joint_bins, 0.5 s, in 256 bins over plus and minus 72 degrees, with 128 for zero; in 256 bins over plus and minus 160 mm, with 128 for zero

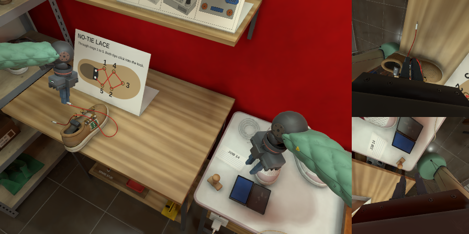R joints 106 81 -114 122 -78 78 102, 570 -431 196, -11 24 -97, -90 -44 0, 24. L joints 97 52 -112 99 103 -92 123, 721 345 150, -36 9 -93, 91 -19 -37, 6. Torso joints 664. Base. Camera 151 -287 928, 60 16 -79, 24 -97 -1

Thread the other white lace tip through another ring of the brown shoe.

127 128 127 128 127 127 128 57 126 137 126 113 122 127 105 14 134 128 128 128
